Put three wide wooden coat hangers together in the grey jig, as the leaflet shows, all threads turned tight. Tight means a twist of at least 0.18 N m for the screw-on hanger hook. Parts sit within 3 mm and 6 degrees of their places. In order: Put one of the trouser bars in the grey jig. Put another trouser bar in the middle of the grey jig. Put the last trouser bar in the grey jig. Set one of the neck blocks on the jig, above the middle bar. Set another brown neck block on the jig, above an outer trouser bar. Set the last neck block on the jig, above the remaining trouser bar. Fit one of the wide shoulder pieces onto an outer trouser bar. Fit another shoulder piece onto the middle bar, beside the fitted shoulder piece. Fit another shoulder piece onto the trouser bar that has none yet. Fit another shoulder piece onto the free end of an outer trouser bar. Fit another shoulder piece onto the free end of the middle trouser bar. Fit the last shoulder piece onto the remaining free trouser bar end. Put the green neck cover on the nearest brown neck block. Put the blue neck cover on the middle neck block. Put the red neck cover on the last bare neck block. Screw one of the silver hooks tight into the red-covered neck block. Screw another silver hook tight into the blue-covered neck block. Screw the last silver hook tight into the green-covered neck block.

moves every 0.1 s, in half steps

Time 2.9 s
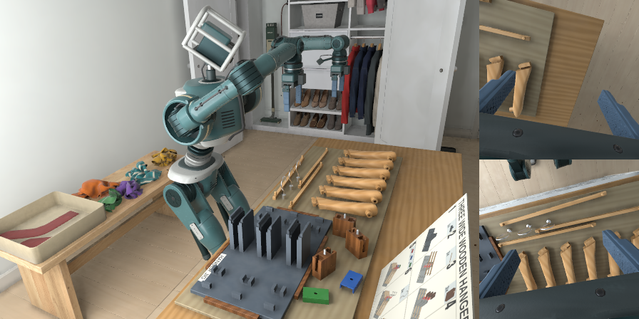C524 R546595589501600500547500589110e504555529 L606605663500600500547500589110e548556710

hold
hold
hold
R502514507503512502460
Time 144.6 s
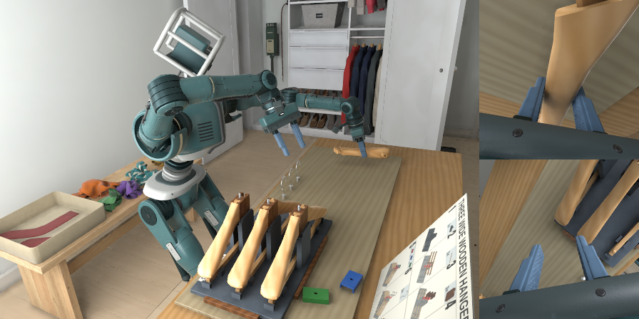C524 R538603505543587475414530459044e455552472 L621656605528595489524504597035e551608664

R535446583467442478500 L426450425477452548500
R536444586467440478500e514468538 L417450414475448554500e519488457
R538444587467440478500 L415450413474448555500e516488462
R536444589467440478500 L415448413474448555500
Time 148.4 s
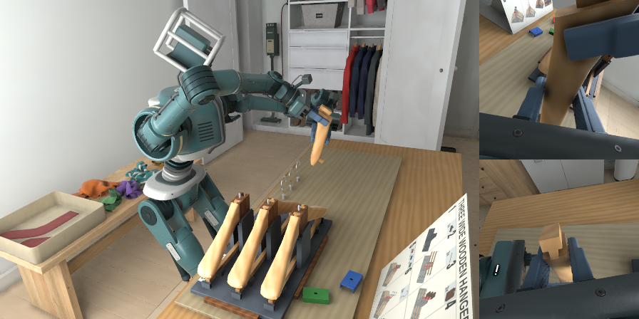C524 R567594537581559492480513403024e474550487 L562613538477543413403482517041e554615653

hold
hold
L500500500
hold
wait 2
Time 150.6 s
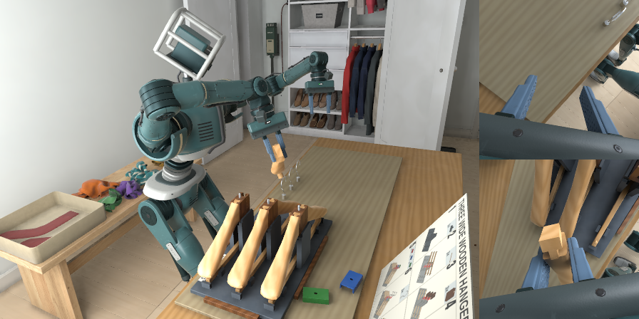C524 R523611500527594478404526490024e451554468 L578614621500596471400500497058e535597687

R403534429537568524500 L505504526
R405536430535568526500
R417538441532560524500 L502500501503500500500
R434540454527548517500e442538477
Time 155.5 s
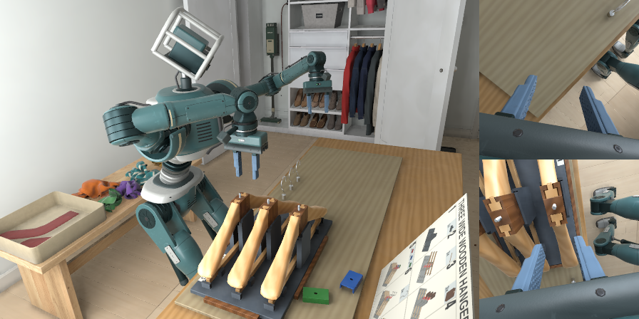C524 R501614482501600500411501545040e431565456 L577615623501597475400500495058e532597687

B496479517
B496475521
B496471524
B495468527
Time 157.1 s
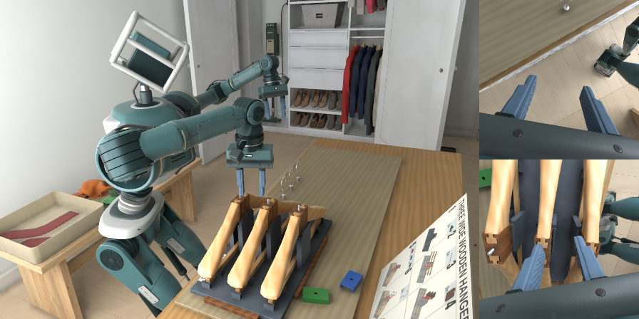C524 R504614456501600500401501515040e445565410 L532614614510597477407501464058e470597661

B498486512
B499490508
hold
hold
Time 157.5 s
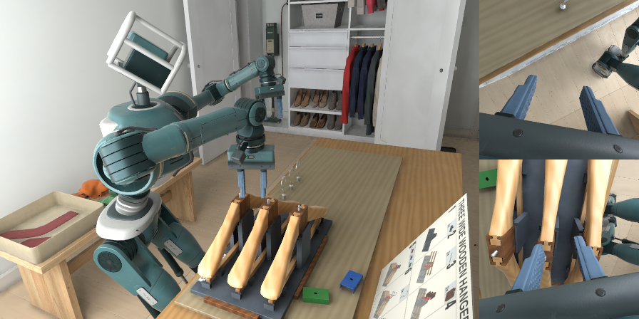C524 R504614455501600500401501513040e447565407 L529614613510597477407501462058e466597658

hold
hold
hold
R511500488500488500512
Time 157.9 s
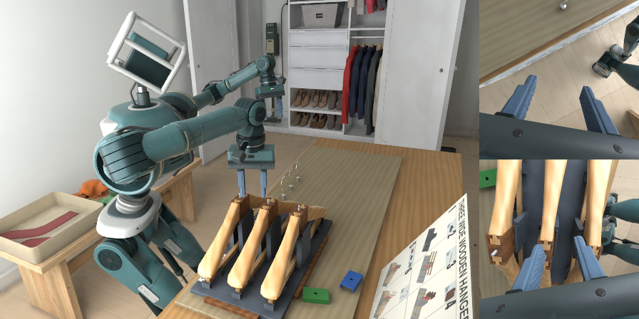C524 R505614455501600500401501512040e447565407 L530614613510597477407500462058e466597658

R523500475500474500500
R543500455500454500500
R558500438500436500500
R563502435500430500500
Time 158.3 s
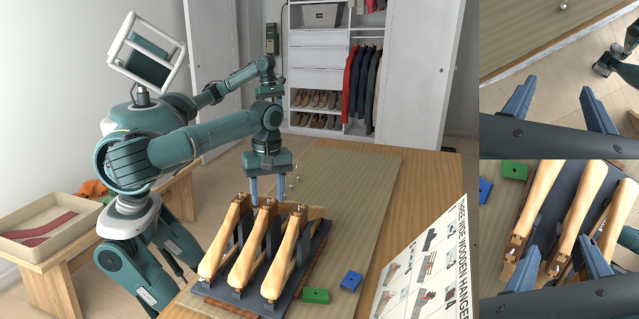C524 R514614444500600501403500474052e449567407 L530614613510597477407500462058e466597658

R562502436498432499500
R556506442498438499500e523504509
R550518450500442500500
R547552453501440498500
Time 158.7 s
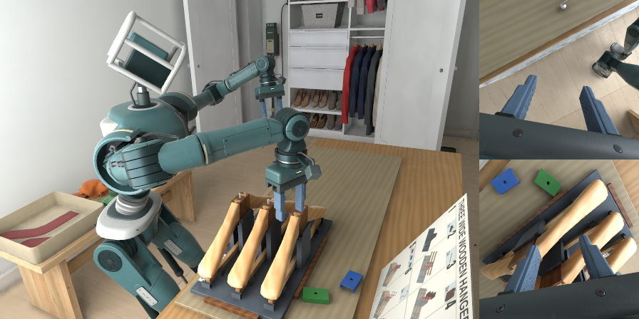C524 R526617432500600501425500434052e455569409 L529614613510597477407500462058e466597658

R544584453500436497500
R540604455498438499500
R537608460498442499500
R535604466500444497500
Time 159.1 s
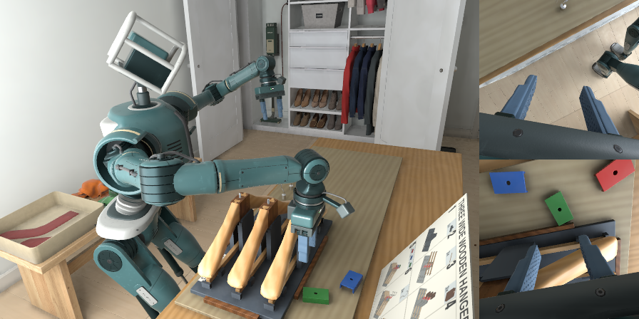C524 R535639423500600500461500408052e461578409 L530614613510597477407500462058e466597658

R530594470500450497500
R520572480500468500500e518522509
R510546490500484500500e512510507
R504520498e502506501
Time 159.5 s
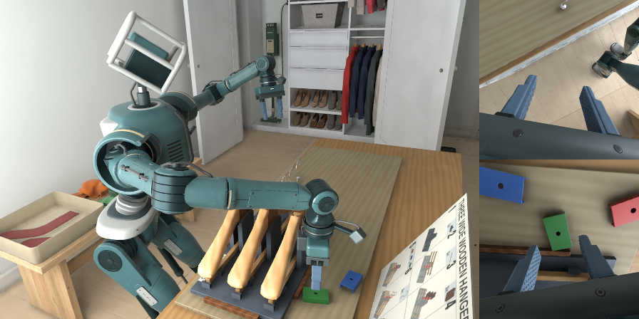C524 R538652419500600500482500402052e465584410 L530614613510597477407500462058e466597658

hold
R500500500
hold
R502502501
R502516501
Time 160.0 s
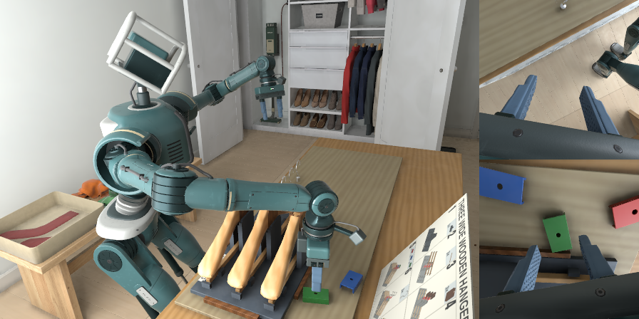C524 R539653419500600500481500402052e465585410 L530614613510597477407500462058e466597658

R500530500498500499500
R500544500
R500550500
R500544500
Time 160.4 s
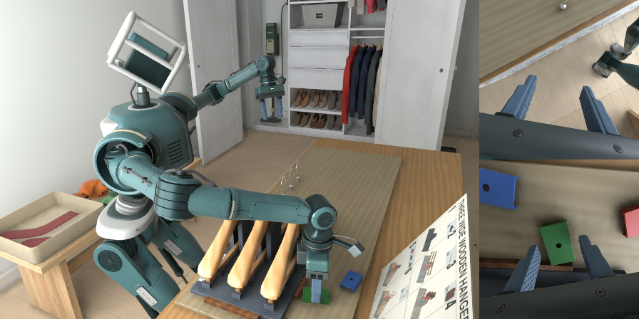C524 R539661419500600499481499402052e466588411 L530614613510597477407500462058e466597658

R500530500
R500516500
hold
hold
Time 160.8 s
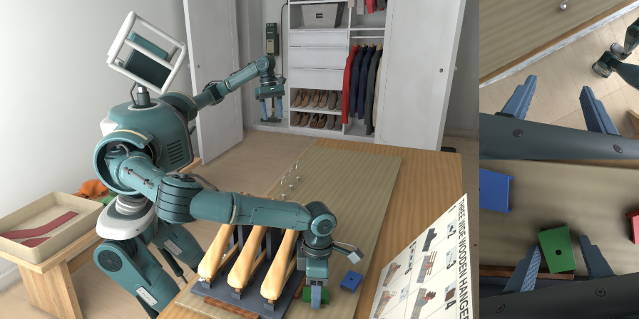C524 R539665419500600499481499402052e467590411 L530614613510597477407500462058e466597658

R500500500500500500460
R500500500500500500460
R500500500500500500460
R500500500500500500460
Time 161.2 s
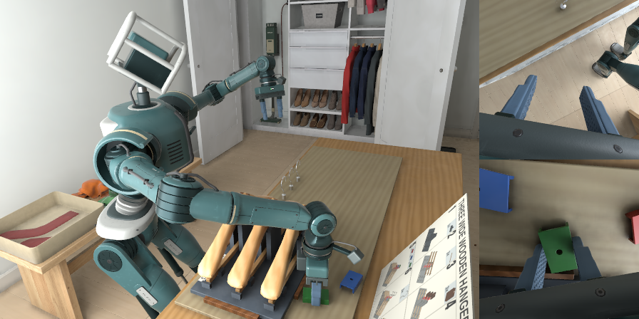C524 R539665419501600499481499402035e467590411 L530614613510597477407500462058e466597658

hold
hold
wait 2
R500484500
R500466500
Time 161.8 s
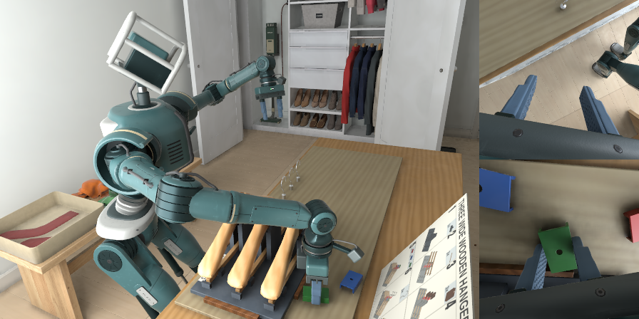C524 R539663419501600499481499402035e467590411 L530614613510597477407500462058e466597658

R500444500
R500428500500496500500
R500406500500492500500
R500388503500490500500
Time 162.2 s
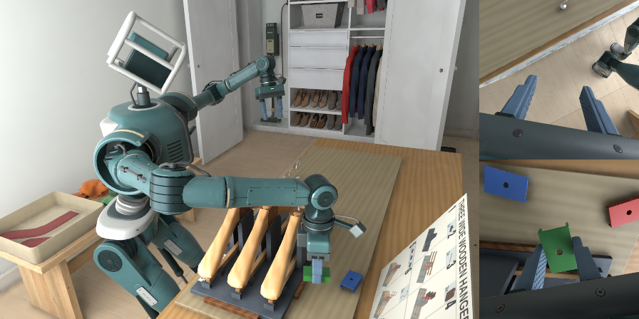C524 R539646419501600499485499401035e465584410 L530614613510597477407500462058e466597658

R500380503500488500500e494450508
R499380504500482503500
R495392524500466503500
R493410547500446500500
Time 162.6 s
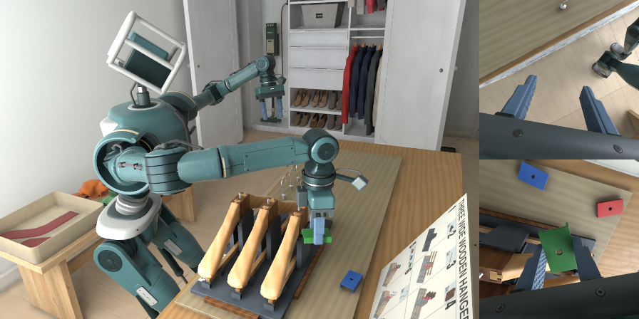C524 R538621423501600500505500400035e464574412 L530614613510597477407500462058e466597658

R490444564500432500500
R488474573500426500500
R487494578500422500500
R488498581502420501500
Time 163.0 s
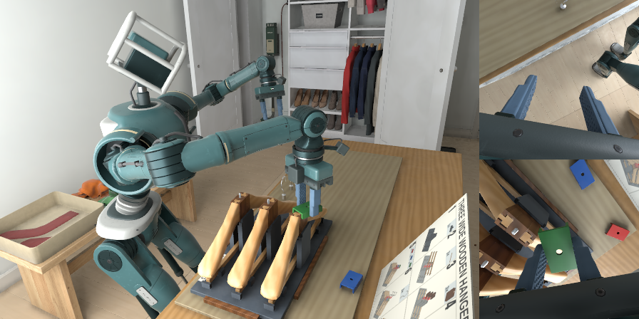C524 R535616439501600499558499419035e464571414 L530614613510597477407500462058e466597658

R487502582502422501500e515492513
R489504576502428501500e514492515
R492514551500450500500
R495524524500476500500
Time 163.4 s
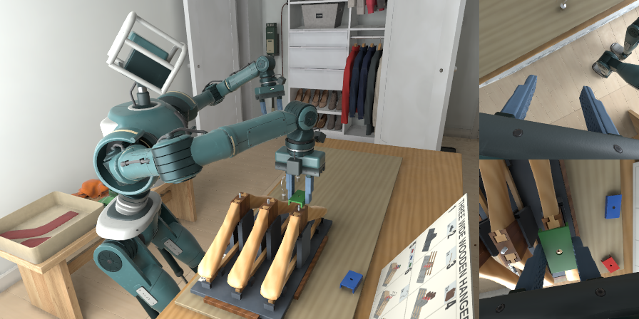C524 R533618453501600499588499452035e467571416 L530615613510597477407500462058e466597658

R498518506
R500508500
R500500500500500500500
hold
R500500500
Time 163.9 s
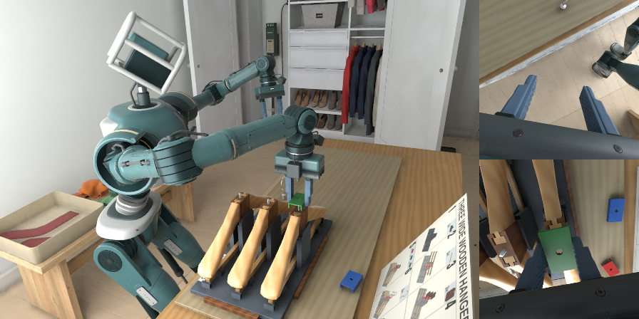C524 R533619453501600500589499454035e468572416 L530614613510597477407500462058e466597658

R500510500499500502500
R500518500495500504500
R500522500
R500522500496498502500
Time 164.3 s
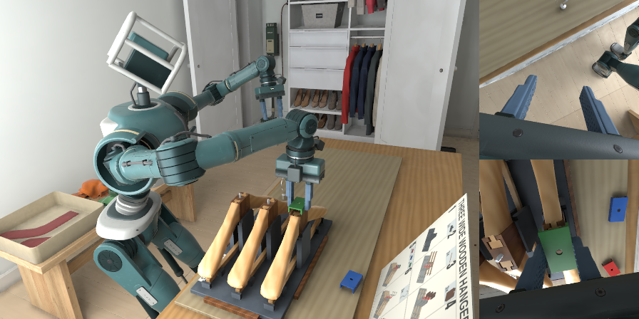C524 R533623453499600497589499454035e469572417 L530614613510597477407500462058e466597658

R500522500
R502520501
R500516500
R500512500
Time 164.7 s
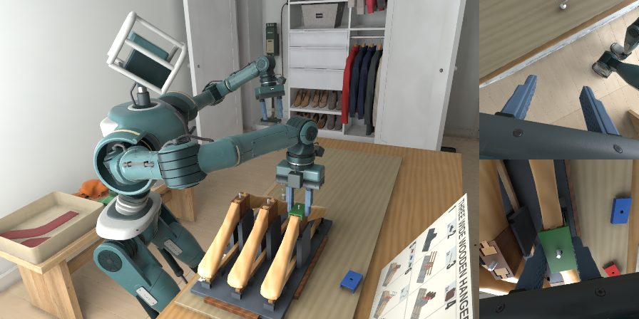C524 R533627453499600496589499454035e469574417 L530614613510597477407500462058e466597658

hold
R500506500
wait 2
R500506500499500502518
hold
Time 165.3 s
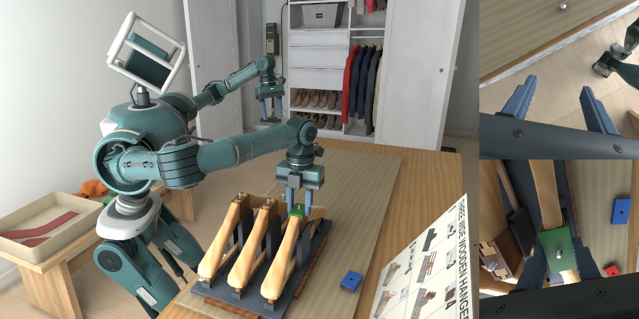C524 R533627453499600496589499454039e469574416 L529614613510597477407500462058e466597658

hold
hold
hold
hold
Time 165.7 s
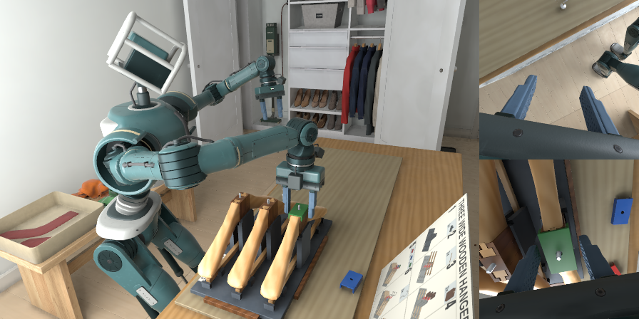C524 R533628453499600496589499454053e470574417 L530614613510597477407500462058e466597658

R500484500
R502468497
R515456486505502496500
R530454470509506494500
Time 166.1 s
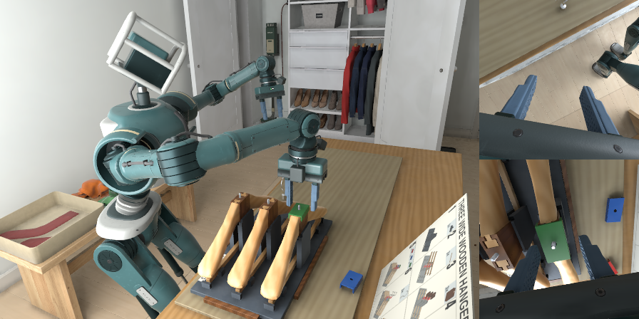C524 R535621451500600499588499453053e469573417 L530614613510597477407500462058e466597658

R548460448514508491500
R561470438518508489500
R558488441517508490500
R548506451514508491500
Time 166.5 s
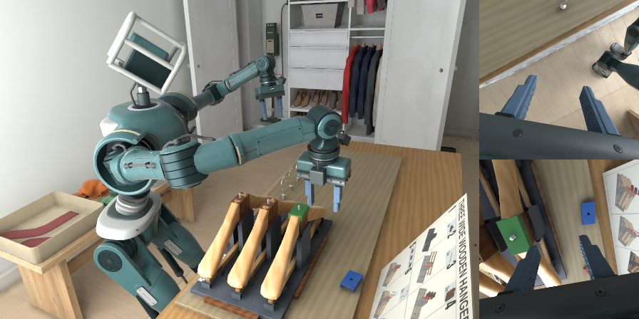C524 R545615440506599510586499449053e470574417 L530614613510597477407500463058e466597658

R544542458513508489500
R540578460513508489500e504538491
R536602464514508491500e503546490
R533608469514506491500
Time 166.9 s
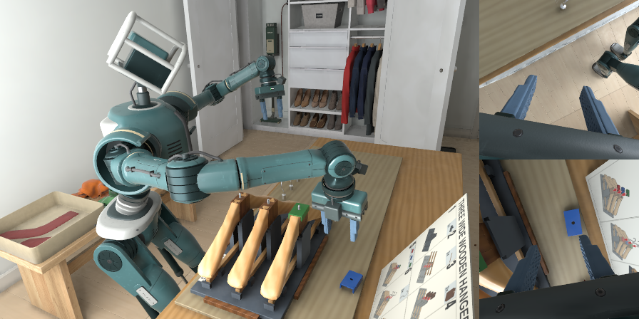C524 R554630431514597519583499444053e472582416 L530614613510597477407500462058e466597658

R529606471513506489500
R526596475512506491500
R517572483508504493500
R509546494
